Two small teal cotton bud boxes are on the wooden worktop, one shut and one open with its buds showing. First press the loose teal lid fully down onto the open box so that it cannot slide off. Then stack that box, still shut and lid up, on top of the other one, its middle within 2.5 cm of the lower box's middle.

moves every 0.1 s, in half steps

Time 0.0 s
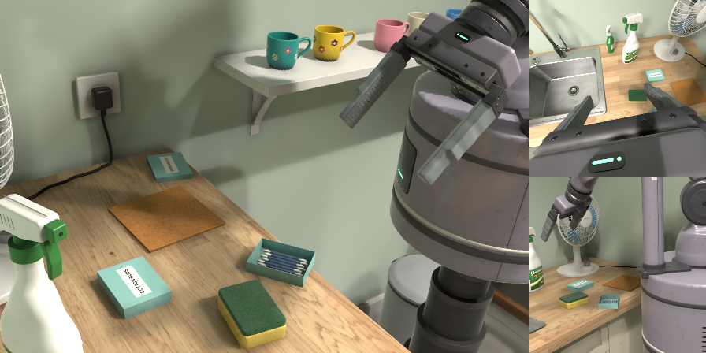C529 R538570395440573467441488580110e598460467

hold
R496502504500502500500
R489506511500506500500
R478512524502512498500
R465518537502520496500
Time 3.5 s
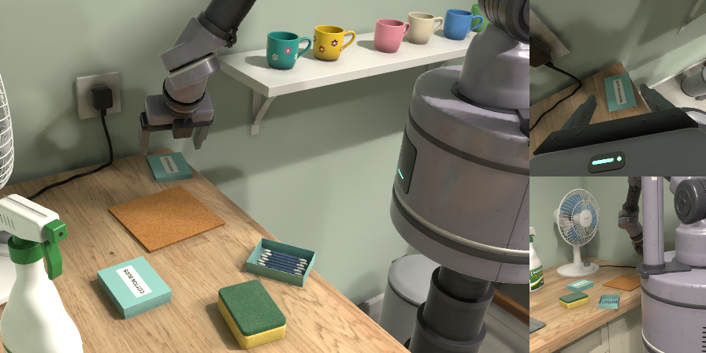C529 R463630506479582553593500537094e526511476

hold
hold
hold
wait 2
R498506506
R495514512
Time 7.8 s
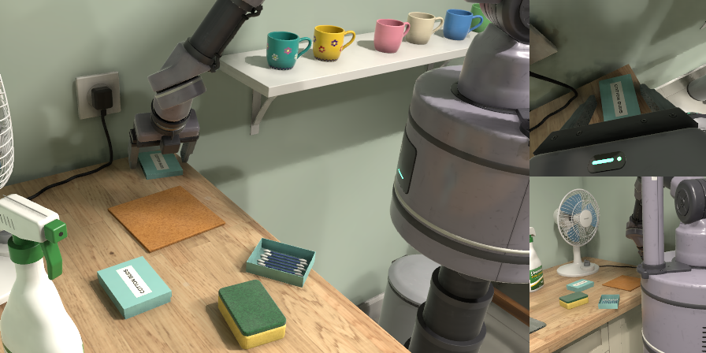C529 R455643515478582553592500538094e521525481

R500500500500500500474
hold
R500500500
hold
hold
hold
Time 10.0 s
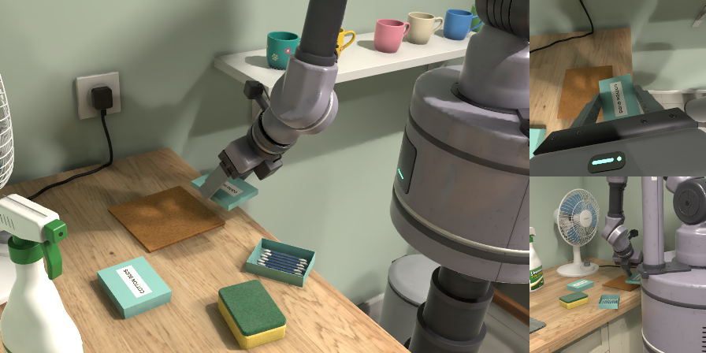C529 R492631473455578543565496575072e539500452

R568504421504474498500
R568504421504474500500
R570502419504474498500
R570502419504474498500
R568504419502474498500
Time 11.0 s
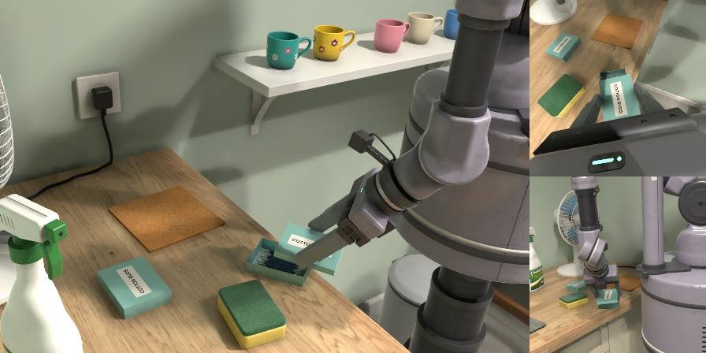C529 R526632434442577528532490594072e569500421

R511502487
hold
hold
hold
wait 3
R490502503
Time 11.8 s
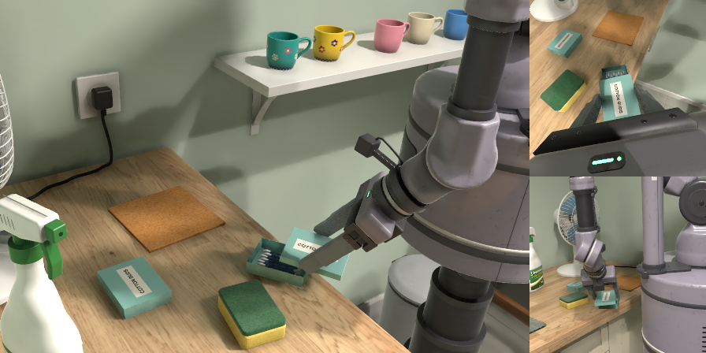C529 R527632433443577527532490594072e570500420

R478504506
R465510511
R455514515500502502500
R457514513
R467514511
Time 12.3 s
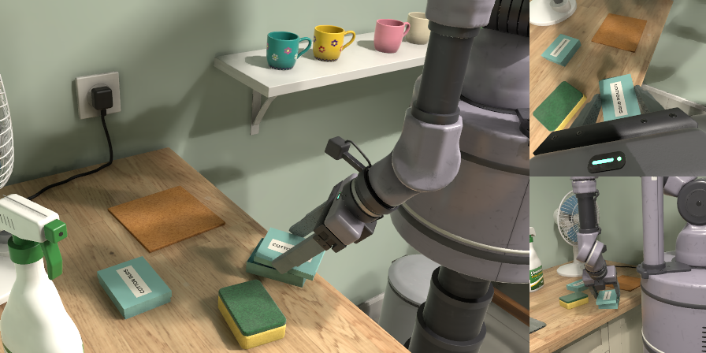C529 R517636436443577528533490594072e562503423

R477508508
R482502505
R493500509
R499500508498500500500
R500504506494500498500
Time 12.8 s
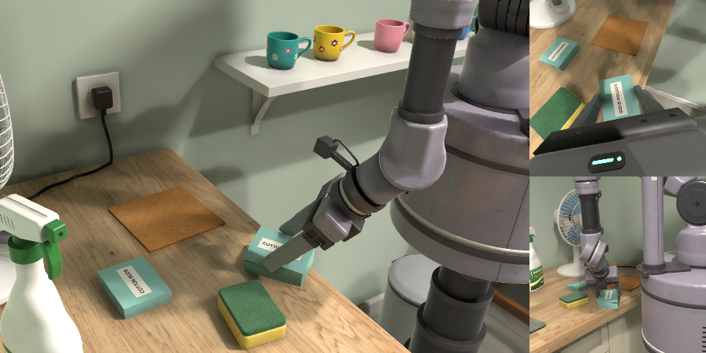C529 R514636438443577527533491594072e558504425

R500508506488500495500
R498510504486500495500
R498510504486500495500
R500510502490500497500
R500510500
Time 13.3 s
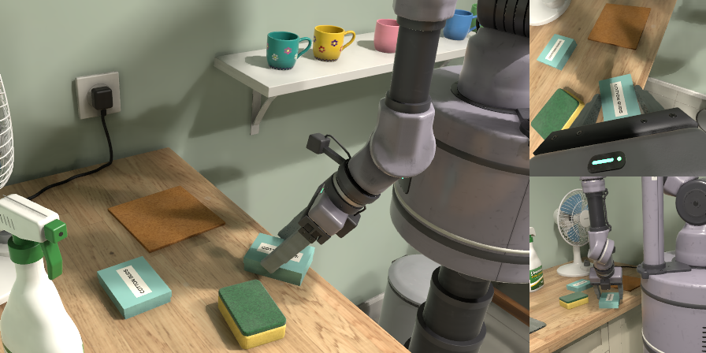C529 R514639439446582519533500594072e554504429

R500510500
R500510500
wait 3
R500504500500500500511
hold
hold
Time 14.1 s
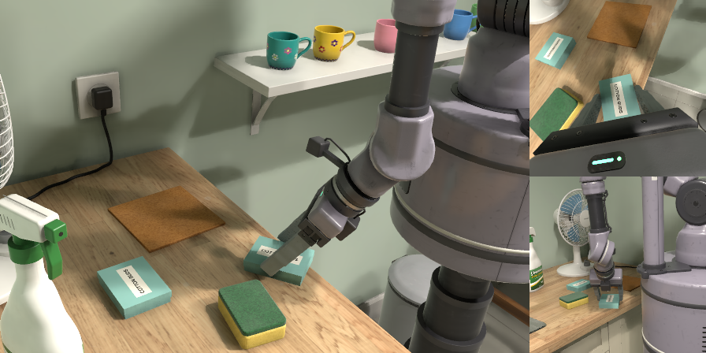C529 R514640439446582518533501594072e553505429

hold
hold
R500500500498500500500
R500500500494500502500
R500500500490500507500
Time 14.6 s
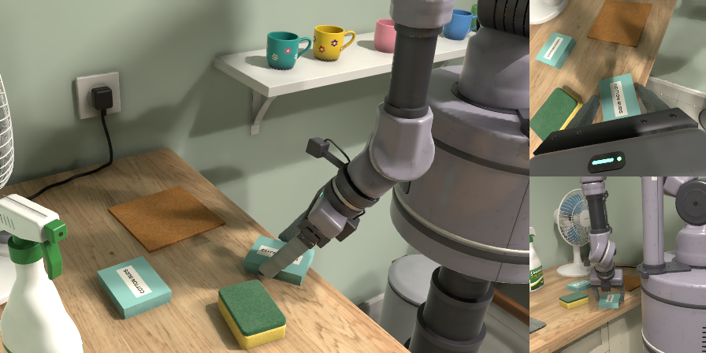C529 R514641439445582517533503594083e553505429

R500500502487500509500
R498500500483500509500
R498500500483500509500
R500500500486500507500
R500500500492500505500
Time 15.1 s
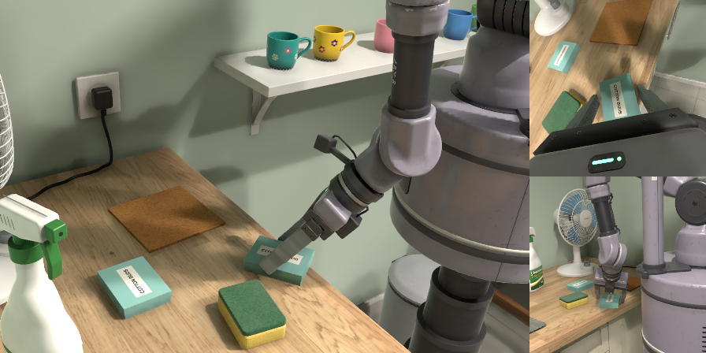C529 R514641439439579506533518593083e550508430

R500500500496500502500
hold
hold
R500502500500500500485
hold
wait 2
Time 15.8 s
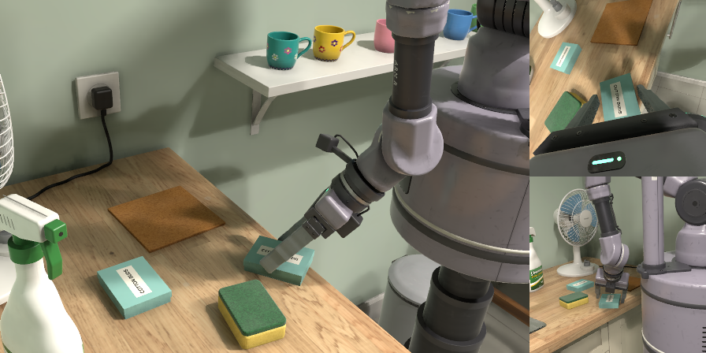C529 R514641439438578505532520593082e550508430

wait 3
R500502500500500500494
hold
hold
R498492498
R494480496
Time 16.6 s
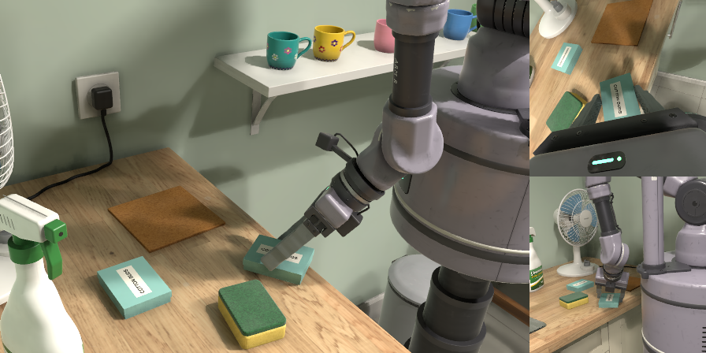C529 R514639439438578505532520593072e550507430

R486466497500504500500
R473456494500510500500
R449458492500520500500
R429468489502528500500
R419484486502532500500
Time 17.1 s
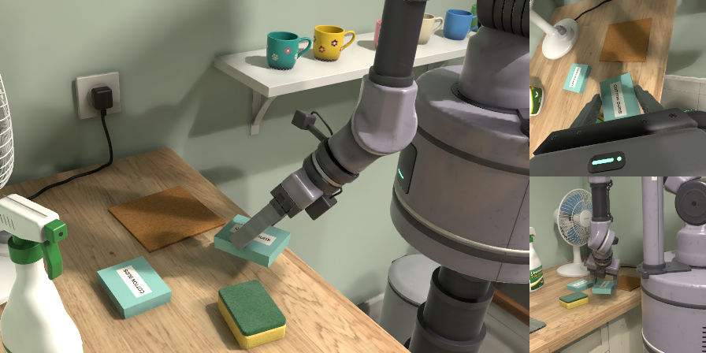C529 R501630437440578515547520586072e552498436

R419494484500534500500
R426498477500532502500
R431500467500530502500
R436502455500530502500
R442504448500530500500
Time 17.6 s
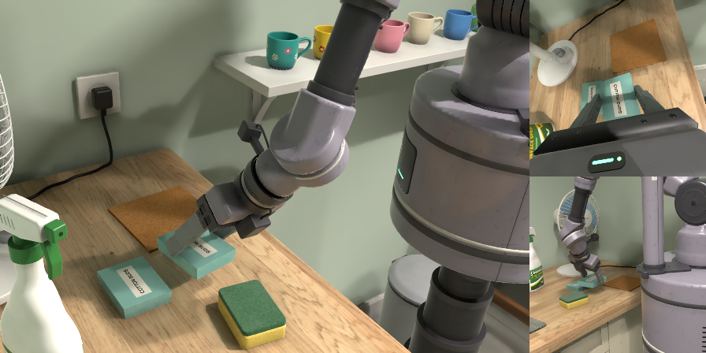C529 R481630428447578533571520567072e548506433

R452504447500526500500
R464504451498520502500
R477502464498510502500
R486502477
R493502488
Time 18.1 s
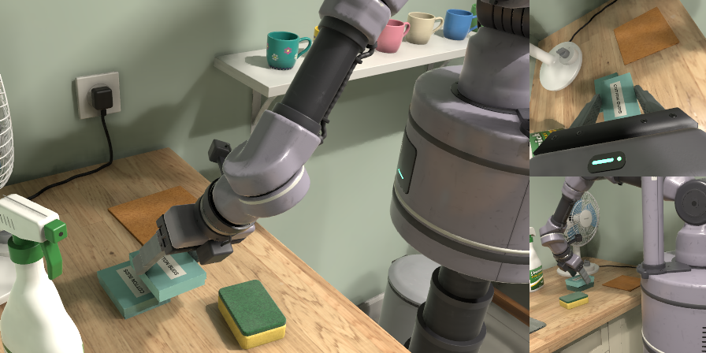C529 R474631418452578539579520558072e546518428

hold
hold
hold
R490500503
R480500503
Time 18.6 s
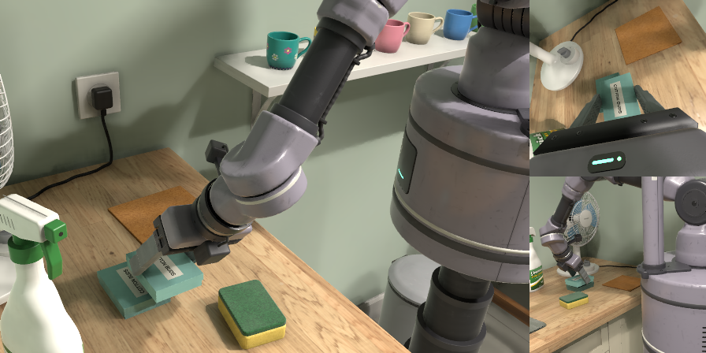C529 R472631418452578539579520558072e545519428

R464502503
R452506504
R454512503
R464516503
R480516502
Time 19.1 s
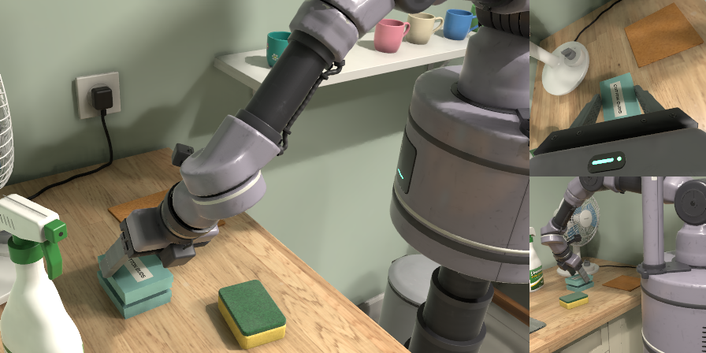C529 R462634419452578539579519558072e541527430

R492514501
R500510500
hold
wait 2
R500500500500500500514
hold
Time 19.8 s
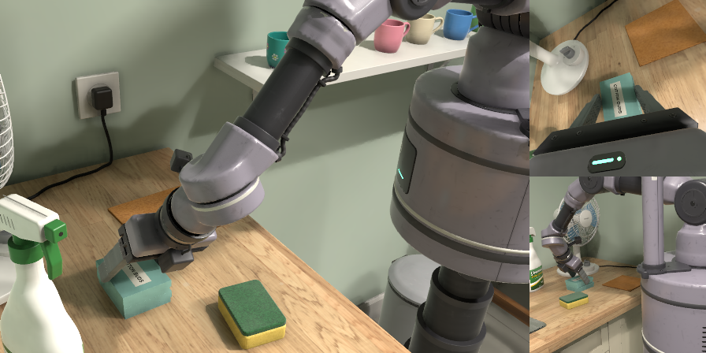C529 R462635419451578539579520558072e540529430

hold
hold
hold
hold
R500496500
R500488500
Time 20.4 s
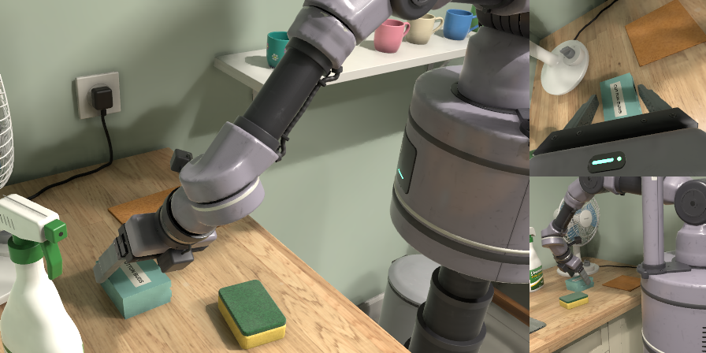C529 R462635419451578539579520558086e540528430

R500474500
R502458500
R507444491504500494524
R519436481511502485500
R524438472515502481500
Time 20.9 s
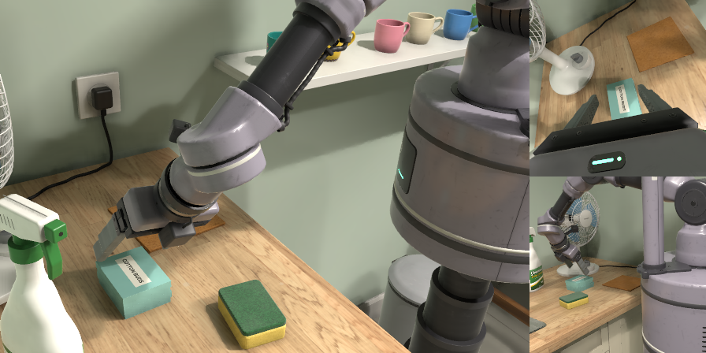C529 R464622417455579542580514559086e543521430

R526446472515500481500
R522460478511500485500
R515476485507502491500
R507488489504502496500
hold
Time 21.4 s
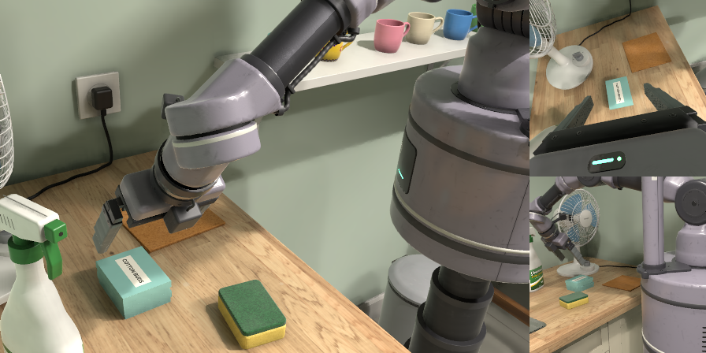C529 R468613411464580548581501559110e545523428

hold
hold
hold
hold
hold
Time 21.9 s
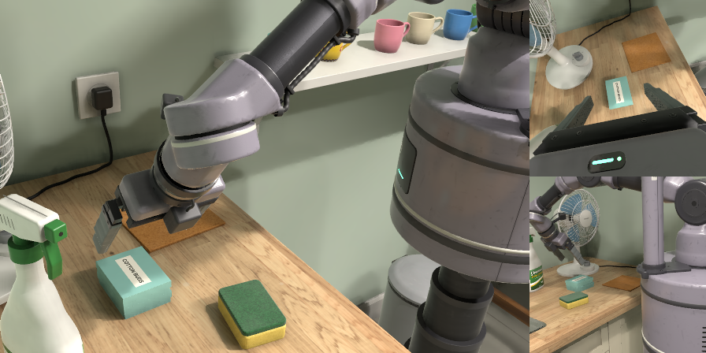C529 R469613411464580549581500559110e545523428

hold
hold
hold
hold
hold
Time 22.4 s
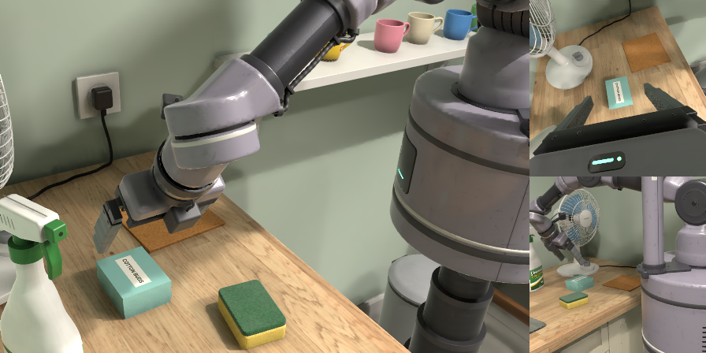C529 R469613411464580549581500559110e545523428

done
